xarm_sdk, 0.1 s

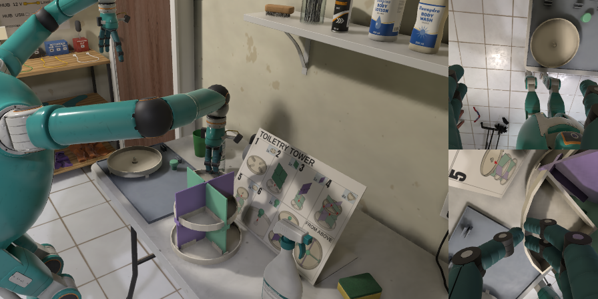R 534 -374 916, -6 -6 -100, -80 -59 8, 0, tips 0 -8 144, 12 7 146, -12 7 146. L 473 186 1164, 0 0 -100, 0 -100 0, 126, tips 0 75 145, 12 -74 147, -12 -74 147. Base. Camera -109 -1228 1571, 55 69 -48, 79 -61 2
right.set_servo_cartesian([534.1, -374.4, 915.9, 175.2, -0.6, -53.6])
right.set_gripper_position(0)
right.move_thumb(0.0, -7.5, 144.0)
right.move_index(11.5, 7.4, 145.9)
right.move_middle(-11.5, 7.0, 146.2)
left.set_servo_cartesian([472.6, 186.3, 1163.7, -179.9, 0.1, 0.1])
left.set_gripper_position(850)
left.move_thumb(0.0, 75.1, 145.4)
left.move_index(11.5, -74.0, 146.6)
left.move_middle(-11.5, -74.0, 146.6)
base.move(0.0, 0.0, 0.0)

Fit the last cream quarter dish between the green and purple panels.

right.set_servo_cartesian([525.4, -388.4, 912.9, 174.2, -0.7, -47.1])
right.move_thumb(0.0, 21.2, 124.5)
right.move_index(11.5, -16.6, 131.9)
right.move_middle(-11.5, -18.0, 131.2)
left.set_servo_cartesian([472.7, 186.5, 1163.6, -179.8, 0.2, 0.1])
